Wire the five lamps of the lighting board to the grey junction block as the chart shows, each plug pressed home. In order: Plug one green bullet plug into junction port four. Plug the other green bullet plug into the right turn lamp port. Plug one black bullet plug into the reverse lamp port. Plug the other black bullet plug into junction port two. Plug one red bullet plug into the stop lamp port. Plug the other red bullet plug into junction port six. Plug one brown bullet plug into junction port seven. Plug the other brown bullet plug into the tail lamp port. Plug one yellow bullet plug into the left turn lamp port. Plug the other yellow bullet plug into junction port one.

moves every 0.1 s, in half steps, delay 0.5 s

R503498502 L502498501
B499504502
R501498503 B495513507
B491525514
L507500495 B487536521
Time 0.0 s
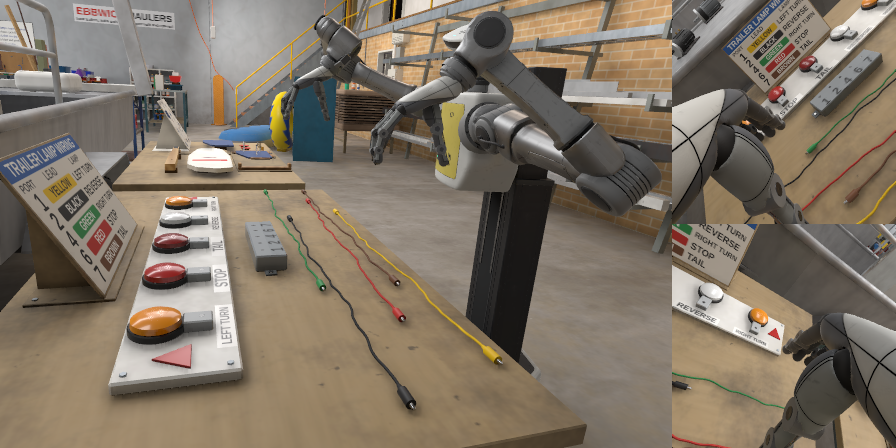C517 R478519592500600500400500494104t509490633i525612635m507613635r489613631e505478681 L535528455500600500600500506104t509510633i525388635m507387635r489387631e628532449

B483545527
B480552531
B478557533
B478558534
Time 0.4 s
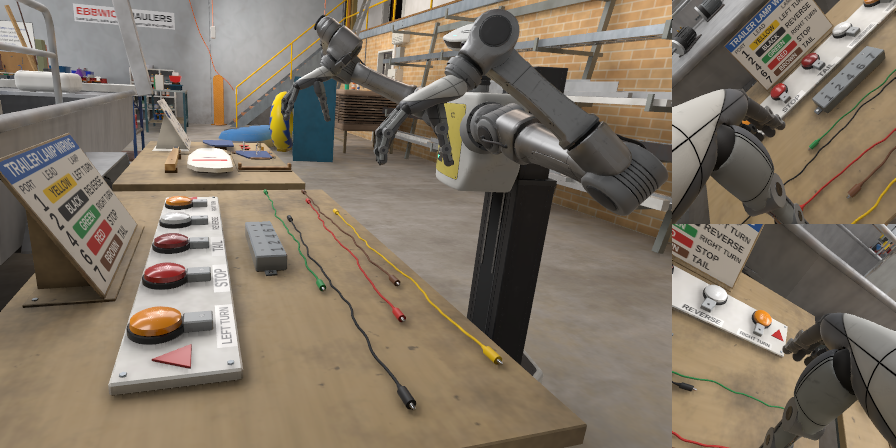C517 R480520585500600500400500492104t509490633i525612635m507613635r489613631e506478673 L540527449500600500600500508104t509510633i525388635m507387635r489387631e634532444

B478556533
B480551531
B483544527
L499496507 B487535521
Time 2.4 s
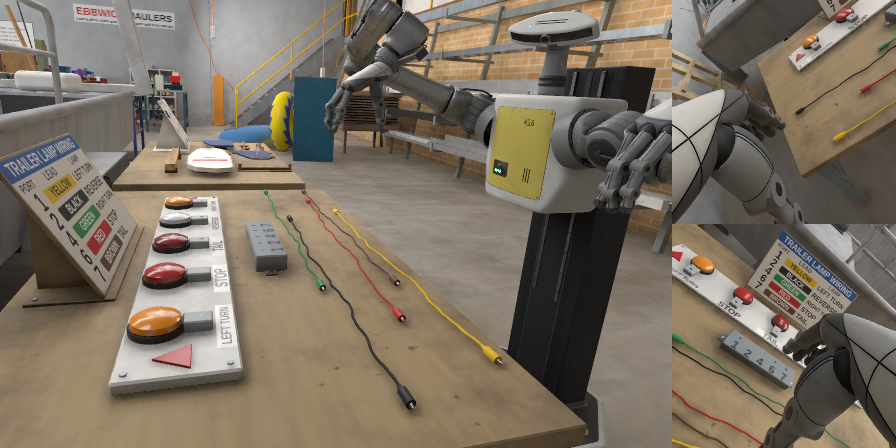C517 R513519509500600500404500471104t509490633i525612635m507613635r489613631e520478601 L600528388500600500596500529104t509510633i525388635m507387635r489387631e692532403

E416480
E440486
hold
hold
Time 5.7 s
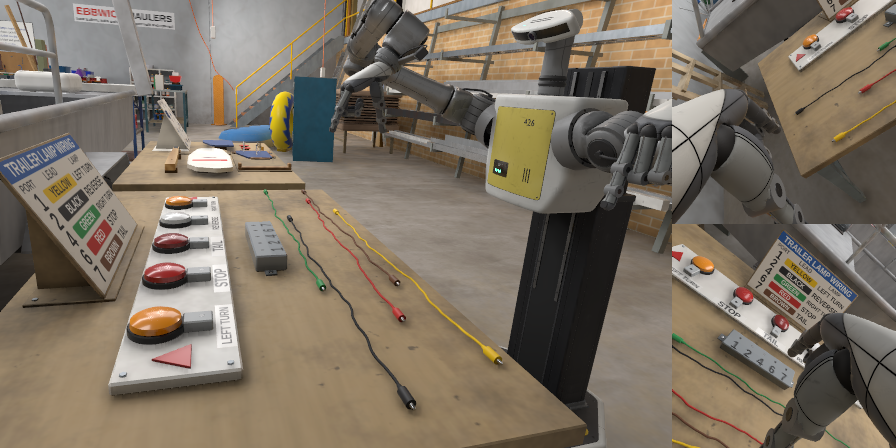C517 R513519508500600500404500471074t509490633i517612634m507547580r489543571e520478601 L600528388500600500596500529073t509510633i517389635m506453581r489457577e692532403

R501506502e499508498 L501504502e498506499
R501520502e499524498 L501520502e498520499
R501536502e499538498 L501534502e500534500
R501542502e499542498 L501540502e500540500
R501536502e501538498 L501536502e500538500
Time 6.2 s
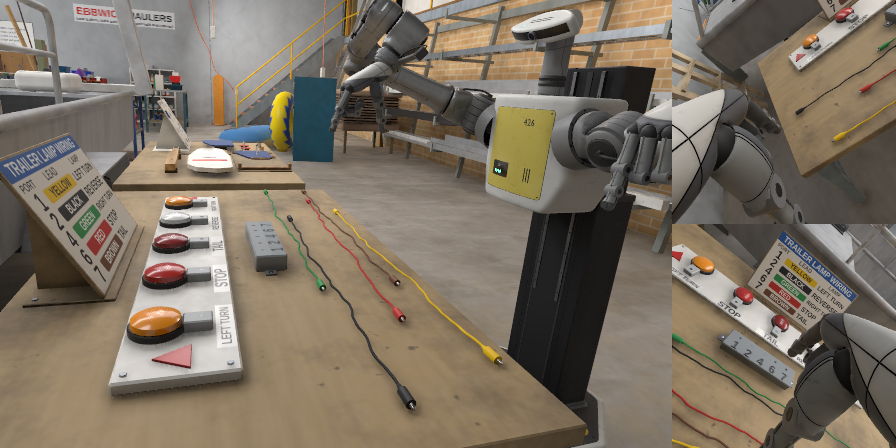C517 R513519508500600500404500471074t509490633i517612634m507547580r489543571e520478601 L600528388500600500596500529073t509510633i517389635m506453580r489457572e692532403

R501524502e501530498 L501524502e497528497
hold
hold
hold
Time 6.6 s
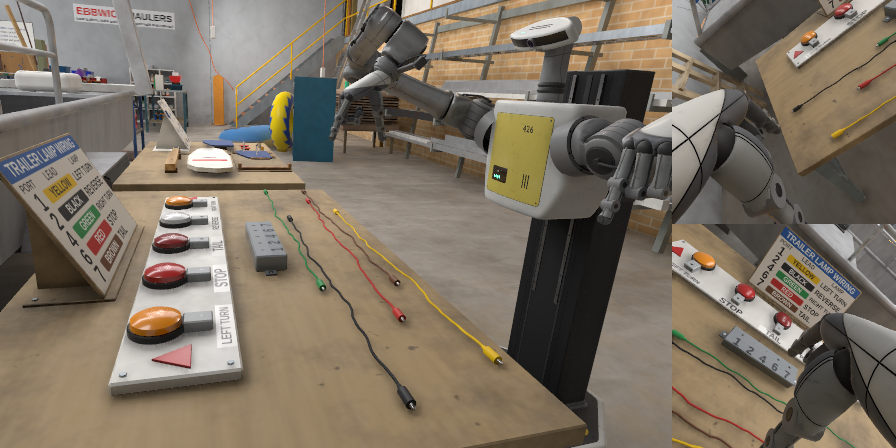C517 R513527508500600500404500472074t509490633i517612634m507547580r489543571e519485601 L600535388500600500596500529073t509510633i517389635m506453580r489457572e692538403

hold
hold
hold
hold
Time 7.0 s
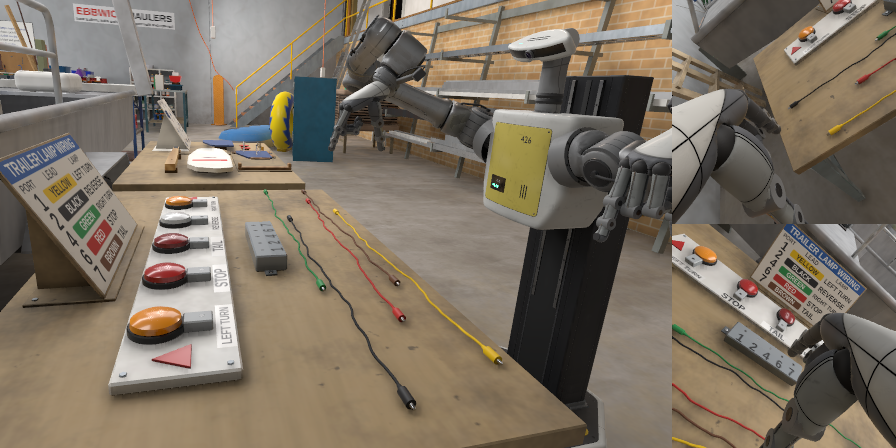C517 R513530508500600500404500471074t509490633i517612634m507547580r489543571e520488601 L600538388500600500596500529073t509510633i517389635m506453580r489457572e692542403

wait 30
L498498501499500502500
L488498498499498504500
L479498494498498508500
L470498489497496510500
L460498486494496513500
L451496483494496515500
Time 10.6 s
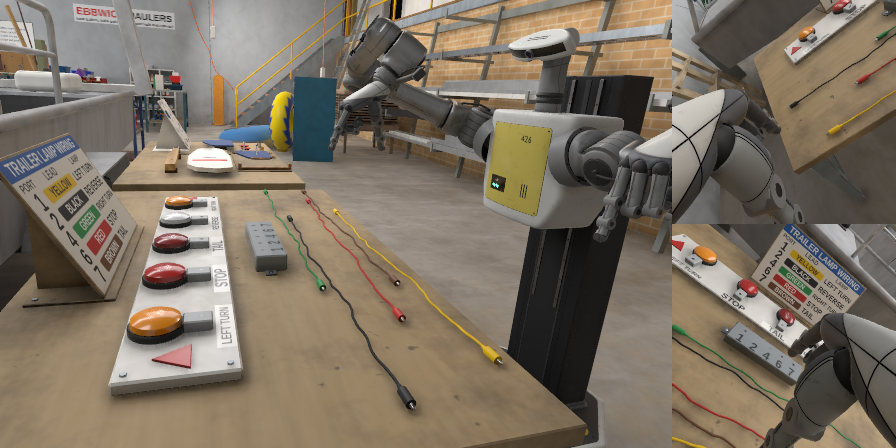C517 R513530508500600500404500471074t509490633i517612634m507547580r489543571e519489601 L599538388500600500596500529073t509510633i517389635m506453580r489457572e692542403

L441496480492496519500
L433496480489496522500
L429494481489496524500
L424492481486498527500
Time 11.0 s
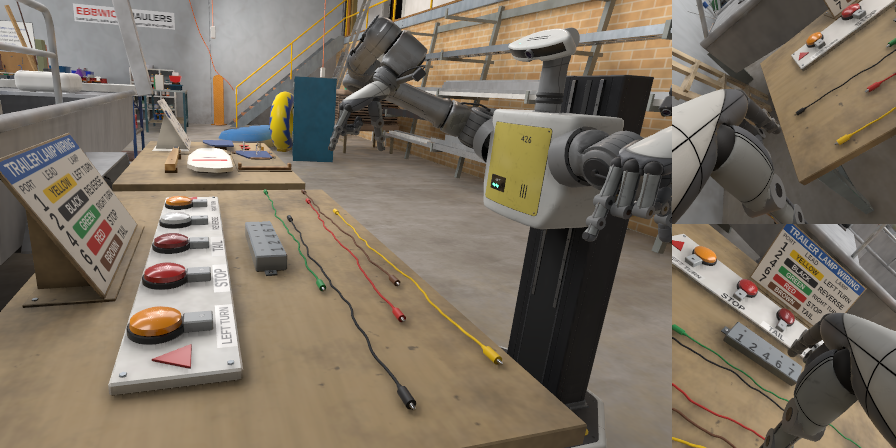C517 R513530508500600500404500472074t509490633i517612634m507547580r489543571e519488601 L592538385493600498595507531073t509510633i517389635m506453580r489457572e690542402

L417490484483500528500
L414488489481504530500e470502489
L411486496478508531500e472498489
L408486506476512532500e466504490
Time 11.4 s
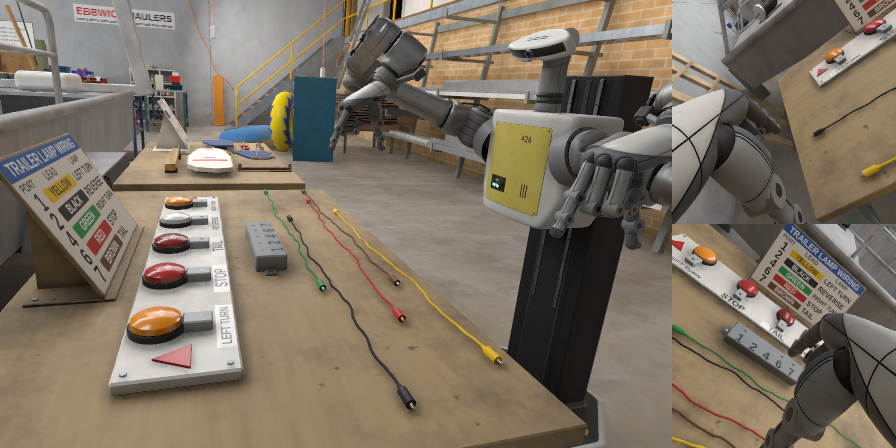C517 R513530508500600500404500472074t509490633i517612634m507547580r489543571e519488601 L577538380480598492592522533073t509510633i517389635m506453580r489457572e685541400

L408488521474518532500e466502490
L410494536472524531500e466500490
L415500554471530529500e467500490
L421500570461540526500e461502490
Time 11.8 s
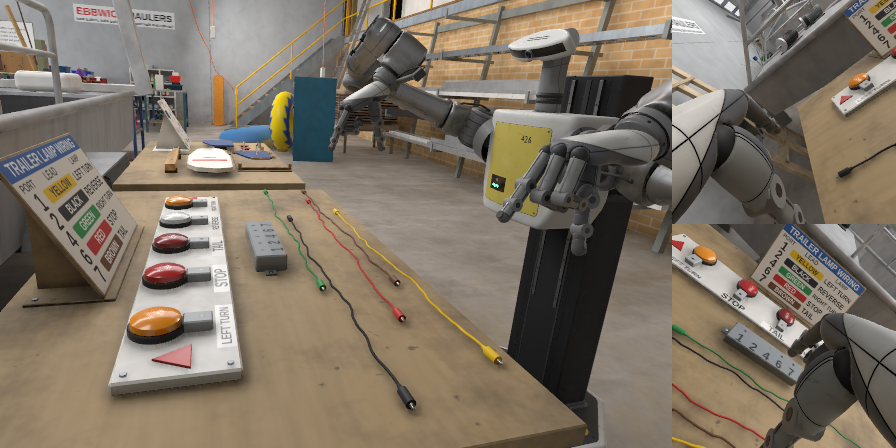C517 R513530508500600500404500471074t509490633i517612634m507547580r489543571e520489601 L558535376461590480586544526073t509510633i517389635m506453580r489457572e679541397

L428486581434548524500e455508491
L436460581398550528500e448512491
L446436576371544533500
L457426575360534535500
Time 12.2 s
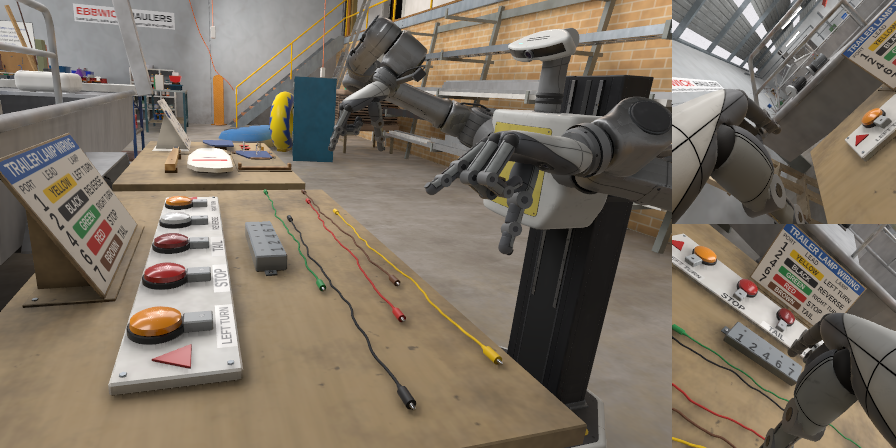C517 R513530508500600500404500472074t509490633i517612634m507547580r489543571e520489601 L537534382440575472577563501073t509510633i517389635m506453580r489457572e671539395

L464426579359528537500
L467430590356524541500
L471440604355524544500
L477456618354524548500e436502498
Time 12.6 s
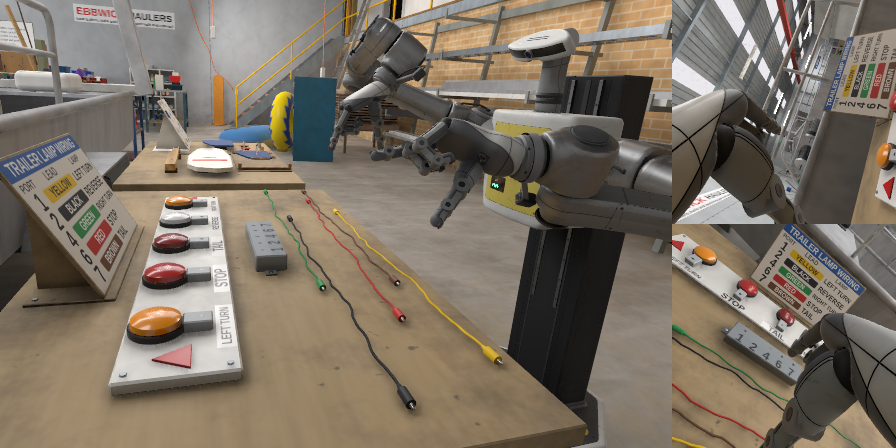C517 R513530508500600500404500472074t509490633i517612634m507547580r489543571e520488601 L522525398417534457555551434073t509510633i517389635m506453580r489457572e661540393

L482474624353524550500e435498499
L487492628353524552500e433492501
L487516626355526553500e432488503
L490538618357530553500e432484505
